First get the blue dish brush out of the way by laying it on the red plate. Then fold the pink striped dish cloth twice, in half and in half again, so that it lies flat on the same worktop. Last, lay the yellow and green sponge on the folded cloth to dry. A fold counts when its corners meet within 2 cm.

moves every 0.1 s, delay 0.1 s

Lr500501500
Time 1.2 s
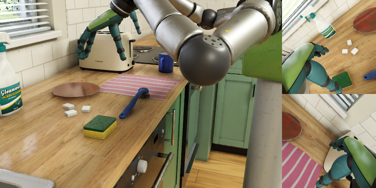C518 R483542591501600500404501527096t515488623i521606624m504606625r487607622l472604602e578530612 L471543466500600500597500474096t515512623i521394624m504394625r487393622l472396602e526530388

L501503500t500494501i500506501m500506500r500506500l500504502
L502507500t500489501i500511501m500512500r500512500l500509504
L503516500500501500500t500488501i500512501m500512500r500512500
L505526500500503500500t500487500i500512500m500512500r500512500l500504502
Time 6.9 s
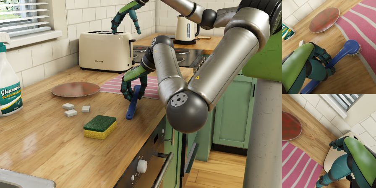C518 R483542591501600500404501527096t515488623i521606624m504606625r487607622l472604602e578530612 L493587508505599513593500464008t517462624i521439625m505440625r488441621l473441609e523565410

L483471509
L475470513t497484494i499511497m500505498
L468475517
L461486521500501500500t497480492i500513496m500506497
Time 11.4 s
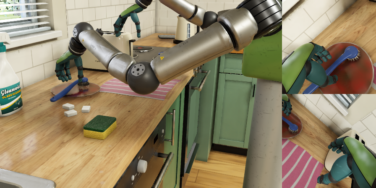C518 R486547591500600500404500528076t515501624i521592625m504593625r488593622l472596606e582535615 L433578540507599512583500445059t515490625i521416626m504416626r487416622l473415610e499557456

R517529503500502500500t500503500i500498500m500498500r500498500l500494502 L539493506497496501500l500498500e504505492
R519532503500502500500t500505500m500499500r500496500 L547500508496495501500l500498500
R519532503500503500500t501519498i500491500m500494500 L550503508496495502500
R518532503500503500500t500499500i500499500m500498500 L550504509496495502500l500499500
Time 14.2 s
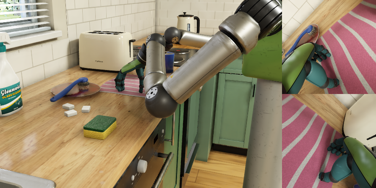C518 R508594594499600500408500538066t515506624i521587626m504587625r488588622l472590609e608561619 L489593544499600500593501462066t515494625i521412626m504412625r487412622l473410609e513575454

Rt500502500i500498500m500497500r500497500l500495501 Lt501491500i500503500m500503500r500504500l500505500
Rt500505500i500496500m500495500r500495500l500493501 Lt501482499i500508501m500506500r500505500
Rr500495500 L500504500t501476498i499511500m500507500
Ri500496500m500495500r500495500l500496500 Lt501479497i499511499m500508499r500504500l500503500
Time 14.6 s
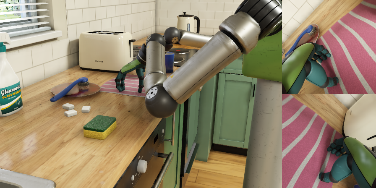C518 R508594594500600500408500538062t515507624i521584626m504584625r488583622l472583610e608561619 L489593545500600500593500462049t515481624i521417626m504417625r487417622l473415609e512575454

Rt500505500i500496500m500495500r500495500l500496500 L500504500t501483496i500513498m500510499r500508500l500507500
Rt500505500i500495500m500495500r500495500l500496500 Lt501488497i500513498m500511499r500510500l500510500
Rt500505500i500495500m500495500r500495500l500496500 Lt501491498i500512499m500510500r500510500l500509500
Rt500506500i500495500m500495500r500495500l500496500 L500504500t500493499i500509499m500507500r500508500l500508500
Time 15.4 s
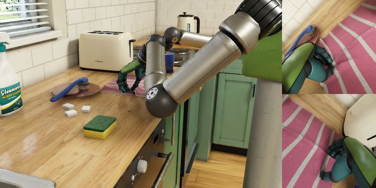C518 R508594594499600500408500538047t515511624i521574626m504573625r488571622l472573609e608561619 L489594545499600500593501462003t517456619i521438623m504438623r487435622l473433609e513575454

Rt500506500i500494500m500495500r500495500l500495500 Lt500496499i500505499m500504500r500504500l500505500
R501505500t500506500i500494499m500495500r500495500l500495500 Lt500496499i500505499r500504500l500504500
Rt500506500i500493499m500495500r500495500l500495500 L500505500t500496499i500505499m500503500r500504500l500504500
Rt500507500i500494500m500495500r500495500l500494500 Lm500502500
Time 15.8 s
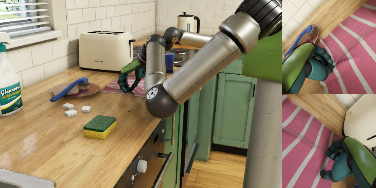C518 R508594594500600500408500538038t515514624i521567625m504567625r488565622l472567610e608561619 L489594545499600500593501462000t516453619i521442623m504442623r487440622l473438609e513575454

R500504501m500495500r500495500l500494500 L501504500t500496499i500504500m500502501r500503499l500502500
Rt500507500i500496500m500495500r500495500l500494500 Lt501495498i499505499m500503500l500502500
Rt500507500i500494500m500495500r500495500l500494500 Lr500502500l500502500
Rt500507500m500495500r500495500l500494500 Lt501494498i500506499m500503500r500502500l500502500
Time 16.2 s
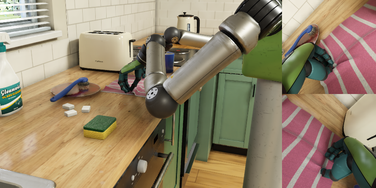C518 R508594594500600500408500538029t515518625i521562626m504561625r488559622l472560610e608561619 L489594545499600500593501462000t516452619i520443623m504445623r487443621l473441609e513575454

Rt500508500i500494500m500495500r500495500l500494500 Ll500502500
Rt500509500i500494500m500495500r500494500l500494500 Lt501494498r500502500l500502500
Rt500509500i500494500m500495500r500494500l500494500 Lt501493498i499507498m500502500r500502500l500502500
Rt500510500i500493500m500495500r500494500l501495500 Lt501492497m500502499l500502500
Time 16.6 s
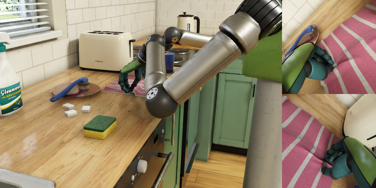C518 R508594594500600500408500538017t515524625i522556626m504556626r488552622l472552610e608561619 L489593545499600501593501462000t516452620i521443624m504446624r487445622l473443609e513575454

Rt500510499i499493499m500494500r500495500 Li499508498m500503499r500502500
Rt500504499i499493498m500494500 L501504499l500502500
Rm500494499
Rt501509498i500497499m500499499 Lt502491497i500509497r500501500
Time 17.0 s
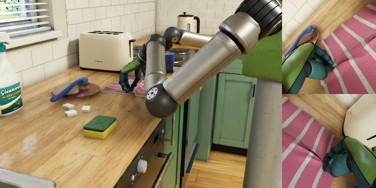C518 R508594594500600500408500538004t515529625i521548625m504548625r488547622l473549610e608561619 L489593545499600501593501462000t516452620i520443625m504448623r487447622l473446609e513575454

Rt501517496i500494498m500499498
R500500500t502525492i499491496m500497497 L500500500500500500500t499507504i500503501m500502502r500505500l500505500
Rt502523492i499490496 Lt499506504r500505500
R499501500t502523492i498489495m501495498 Lt499504503i500504500m500503501
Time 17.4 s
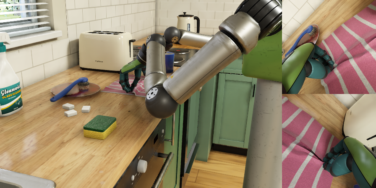C518 R508594594500600500408500538000t515535624i521549625m504549624r488547622l473549610e608561619 L489593545499600501593501462000t515456623i521445626m504449625r487451622l472449609e513575454

Lt500498501i500506499m500505500
Ri498487494 Lt500496500i500507499
hold
L500502500t500496499i500504499
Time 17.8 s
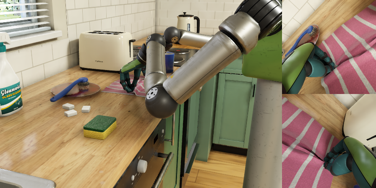C518 R508594594500600500408500538000t514537624i521550625m505549625r488547622l473549610e608561619 L489593545499600501593501462000t515457625i521447626m504452626r487453622l473451609e513575454

Lt501489496i499508497m501504498
Lt502481492i499511495m501506497
R500502500m500494497 L500503500t503476490i498513495m501506497
R500503500 Lm501506497
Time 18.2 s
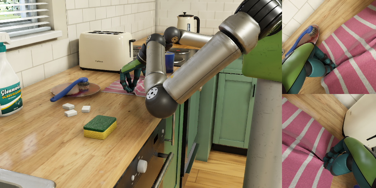C518 R508594594500600500408500538000t514537624i522549625m505549625r488547622l473549610e608561619 L489593545499600501593501462000t514456625i521450625m504454625r487453622l473451609e513575454

R500504500 L500503500
hold
L500504500
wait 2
L500498500t503478491i500513495m500505497
L501496500t503484494i501510496m500503498r500499500l500499500
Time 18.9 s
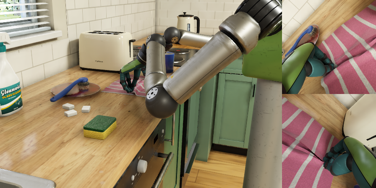C518 R507594594499600500408499538000t514537624i522549625m505549625r488547622l473549610e608561619 L489593545499600500593501462000t514455625i519448626m505453626r487453622l473451609e513575454

L503490499500500501500t502499498i501501499m499494499r500493500l498493500
L505486498501500502500t501513500i501490500m500485500r499482502l499486500
L506488498501500502500t501519500i500485501m500482501r500483501l500481500
L506493498501500502500t501518500i501483499m500482500r501484500l500485500
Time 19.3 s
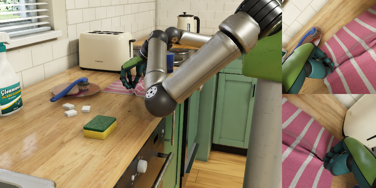C518 R507594594499600500408499538000t514537624i522549625m505549625r488547622l473549610e608561619 L491588544497600502592504462016t515469625i521438626m504437626r487436623l472434609e512574455

L504497499i501488499m500489500l500490500
Lt500505500i500494499l500495500
hold
hold
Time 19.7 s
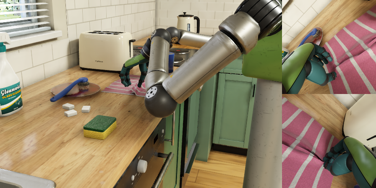C518 R507594594499600500408499538000t514537624i522549625m505549625r488547622l473549610e608561619 L492587544496600502592505462032t515477625i521430625m504430625r488429622l472427609e512574454

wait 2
L500502500
L500505500
L499509500
L498511500
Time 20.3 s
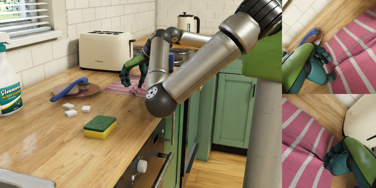C518 R507594594499600500408499538000t514537624i522549625m505549625r488547622l473549610e608561619 L492589544496600502592504462032t515477625i521430625m504430625r488429622l472427609e513575454

L499511500
L499510500
L499508500
L499505500
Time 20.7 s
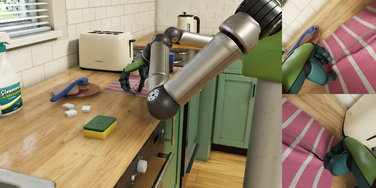C518 R507594594499600500408499538000t514537624i522549625m505549625r488547622l473549610e608561619 L491593544496600502592505462032t515477625i521430625m504430625r488429622l472427609e514576453

L500506500
L500505500
L500504500
hold
L499504500t500494500i500504500m500505500r500506499l500505500
hold
Li500504500m500505500r500506500l500505500
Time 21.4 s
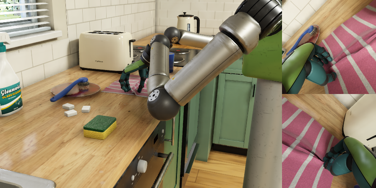C518 R507594594499600500408499538000t514537624i522549625m505549625r488547622l473549610e608561619 L491593544496600502592504462029t514476625i521432625m504432625r488432622l472430609e514576453

L499503500t501494500i500504500m500505500r500505500l500506500
Lt501494500i500504500m500505500r500505500
Lt501494500i500505500m500505500r500505500l500506500
L499504500t500493500i500505500m500505500r500505500l500506500
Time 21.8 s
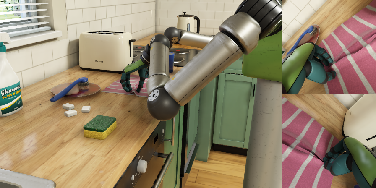C518 R507594594499600500408499538000t514537624i522549625m505549625r488547622l473549610e608561619 L491593544496600502592504462019t515472625i521437625m504438625r488439621l472436609e514576453

Lt500493499i500505500m500505500r500505500l500506500
Lt500492499i500505500m500505500r500505500l501506500
Lt500492499i500505500m500505500r500505500l501506500
L499503500i500505500m500506500r500505500l500506500
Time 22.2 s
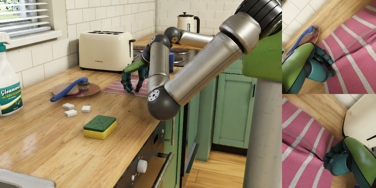C518 R507594594499600500408499538000t514537624i522549625m505549625r488547622l473549610e608561619 L491593544496600502592504462008t515466625i521442626m504444626r488445622l472444609e514576453

Lt500494500i500506500m500506500r500505500l500506500
Lt500494499i500507499m500506499r500505500
L499504500t500493499i500507498m500505499r500504500
Lt501493498i500504499m500503499
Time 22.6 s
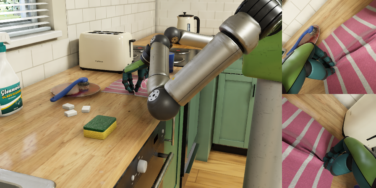C518 R507594594499600500408499538000t514537624i522549625m505549625r488547622l473549610e608561619 L491593544496600502592504462000t515463625i521448626m504449626r488451622l472450610e514576453

Lt502485495i499507497m500504497
Lt503477491i499511495m501507496
L500503499t503475490i499513495
L499503500
hold
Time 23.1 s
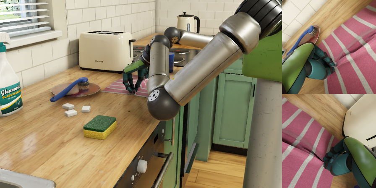C518 R507594594499600500408499538000t514537624i522549625m505549625r488547622l473549610e608561619 L491593544496600502592505462000t515461625i522449626m504451625r488453622l473451609e514576453

L499504500
L498504500t502476490m500507496
hold
Lm500507497
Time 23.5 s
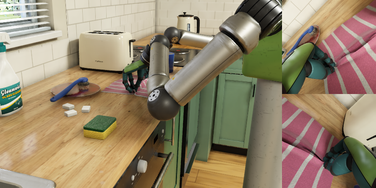C518 R507594594499600500408499538000t514537624i522549625m505549625r488547622l473549610e608561619 L491593544496600502592505462000t515460625i523449626m504451625r488453622l473451609e514576453

L498503500m501507497
hold
L498504500
hold
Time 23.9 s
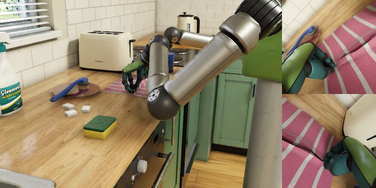C518 R507594594499600500408499538000t514537624i522549625m505549625r488547622l473549610e608561619 L490593544496600502592505462000t515460625i523449626m504452625r488453622l473451609e514576453

L498504500
hold
L499503500
L499503500
hold
L499504500
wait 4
L499498500t502479491i497511495m501505497r500499500l500499500
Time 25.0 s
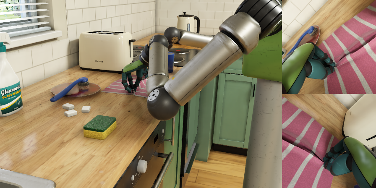C518 R507594594499600500408499538000t514537624i522549625m505549625r488547622l473549610e608561619 L490593544496600502592505462000t515460625i523449626m504452625r488453622l473451609e514576453

L498497501499500500500t501490496i498502498m500498499r499494500l499495500
L495496502498501498500t500503499i499491501m500490500r500489500l499490500
L494496502498501496500t500508500i499488500m500488500r500485501l499488500
L495497502t500511501i499492499m500489500r500491500l500492500
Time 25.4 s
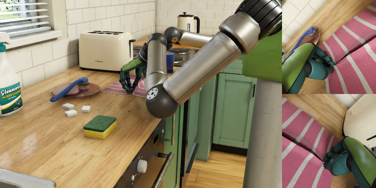C518 R507594594499600500408499538000t514537624i522549625m505549625r488547622l473549610e608561619 L488591545499600500592500461008t515464624i522440626m504441625r488440622l472440609e512575455

Lt500507501m500495500l501494500
Lt500502500i500500499
Li500501500m500501500
hold
hold
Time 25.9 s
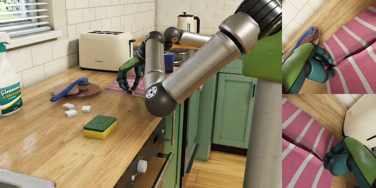C518 R507594594499600500408499538000t514537624i522549625m505549625r488547622l473549610e608561619 L488591545499600500592500461014t515468624i521439625m504438625r487438622l473436609e512575455

L500502500t500503500i500497500m500498500r500497500l500498500
L499504500
L498506500
L498507500
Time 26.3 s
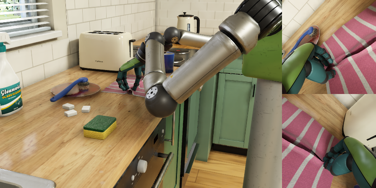C518 R507594594499600500408499538000t514537624i522549625m505549625r488547622l473549610e608561619 L488593545499600500592500461019t515470624i521436625m504437625r487436622l473434609e513575455

L499505501
L500505501
L500505500
L500505500499500499500i500499501
Lt501499500
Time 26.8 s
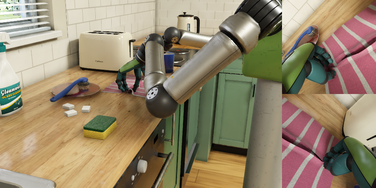C518 R507594594499600500408499538000t514537624i522549625m505549625r488547622l473549610e608561619 L488593545499600500592501461019t514471624i521437625m504437625r487436622l473434609e513575455

hold
L501504500i500498501
L502504499t501498501
L502505499t501495500i500504500m500504500r500505500l500505500
L502505499t500495500
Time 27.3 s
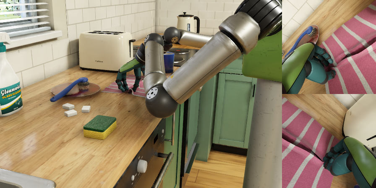C518 R507594594499600500408499538000t514537624i522549625m505549625r488547622l473549610e608561619 L488593545499600500592500461018t515470624i521437625m504437625r487436622l473434609e513575455

L503505499t500494500i500506500m500504500r500505500l500506500
L503505499i500505500m500505500r500506500l500506500
L503505499t500495500i500506500l500506500
L503505499t500494499i500501499m500505500r500506500l500506500
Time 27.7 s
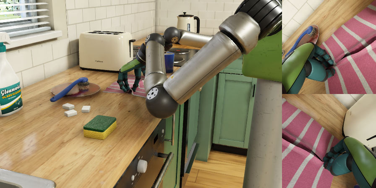C518 R507594594499600500408499538000t514537624i522549625m505549625r488547622l473549610e608561619 L488593545499600500592501461008t515465625i521441626m504442625r487443622l473442610e513575455

L503505499t500494499m500505500r500506500l500506500
L502505499t500494500m500505500r500506500l500506500
Lm500506500r500506500
Li500499500m500506499
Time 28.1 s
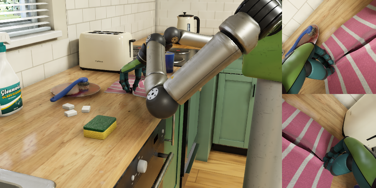C518 R507594594499600500408499538000t514537624i522549625m505549625r488547622l473549610e608561619 L489593545499600500592500461002t515461625i521441625m503446626r487450622l472449610e513575455

Lt500494498i500501500m501503499r500499499l500498499
Lt501486495i500506499m501504498r500498499l500498500
Lt502478491i499511497m501506497
Lt502477490i499511496m501507496
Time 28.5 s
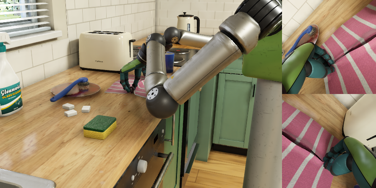C518 R507594594499600500408499538000t514537624i522549625m505549625r488547622l473549610e608561619 L489593545500600500592500461000t515458625i521442625m504448626r487451621l473448609e513575455

hold
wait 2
R500499500 L500500499
R500492500 L500493499
R500482500 L500483500
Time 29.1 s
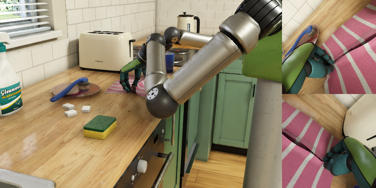C518 R508593594500600500408500538000t514537624i522549625m505549625r488547622l473549610e607560619 L489592544500600499592500461000t516456624i521442625m504447626r487450621l473448610e513575455

R500475500 L500475501
R500478501 L500478500
R500485500 L500485500
R500492500 L500492500
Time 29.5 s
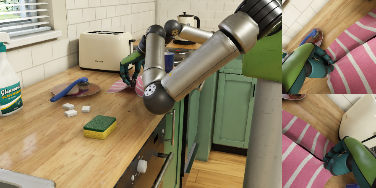C518 R508585595500600500408500538000t514537624i522549625m505549625r488547622l473549610e606557621 L489584544500600499592500461000t516456624i521442625m504447626r487450621l473448610e510573458

R500497500
hold
hold
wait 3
R498496501 L497497502
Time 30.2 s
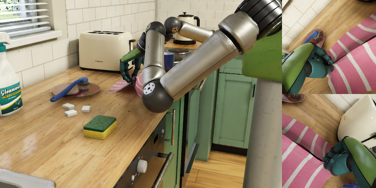C518 R508583594500600500408500538000t514537624i522549625m505549625r488547622l473549610e605557621 L489582544500600499592500461000t516456624i521442625m504447626r487450621l473448610e510572458

R494491502 L493492503
R488482505 L486486505
R484475507 L480481508
R480470508 L476475510
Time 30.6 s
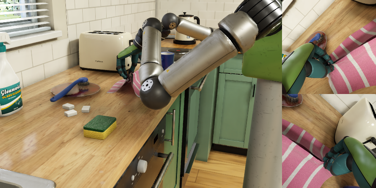C518 R503576596500600500408500538000t514537624i522549625m505549625r488547622l473549610e601553620 L484577547500600499592500461000t516456624i521442625m504447626r487450621l473448610e507569462

R477467508 L474472510
R477468508 L475473510501499501500
R480473508e482479497 L480476509
R486481506 L486482506
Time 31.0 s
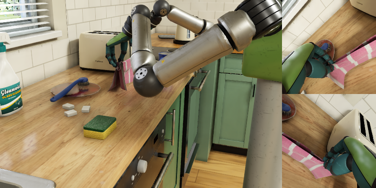C518 R494563600500600500408500538000t514537624i522549625m505549625r488547622l473549610e592545619 L474566551500600500592500462000t516456624i521442625m504447626r487450621l473448610e503562469

R491488504 L491489503
L496495501
R499499501
hold
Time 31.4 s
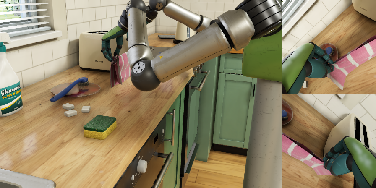C518 R491560601500600500408500538000t514537624i522549625m505549625r488547622l473549610e589542618 L471562552500600500592500462000t516456624i521442625m504447626r487450621l473448610e502560470

hold
hold
hold
hold
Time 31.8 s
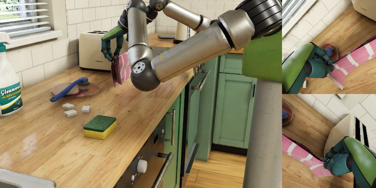C518 R491560601500600500408500538000t514537624i522549625m505549625r488547622l473549610e589542618 L471563552500600500592500462000t516456624i521442625m504447626r487450621l473448610e502560470

hold
hold
hold
hold
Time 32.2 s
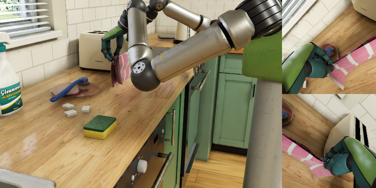C518 R491560601500600500408500538000t514537624i522549625m505549625r488547622l473549610e590542618 L471563552500600500592500462000t516456624i521442625m504447626r487450621l473448610e502560470

hold
hold
hold
hold
